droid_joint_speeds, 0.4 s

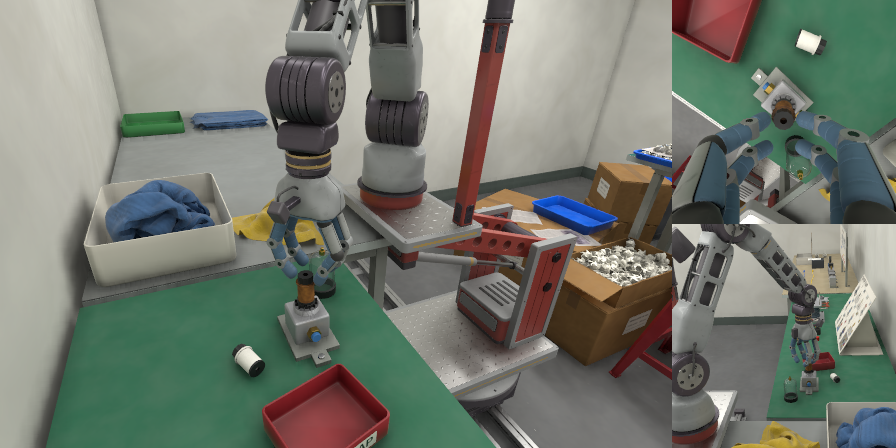R joints -44 22 118 0 40 90, 634 321 117, 0 0 -100, 69 -73 0, 27, tips 19 -22 146, 18 22 146, -18 21 146, -18 -21 146. Torso joints 372. Camera 798 779 433, -36 -81 -45, -92 40 1

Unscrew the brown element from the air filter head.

[-0.07, 0.04, -0.06, 0.01, 0.02, 2.31, 0.81, 0.000, 0.008, 0.000, 0.000, -0.008, 0.000, 0.000, -0.008, 0.000, 0.000, 0.010, 0.001, 0.000]
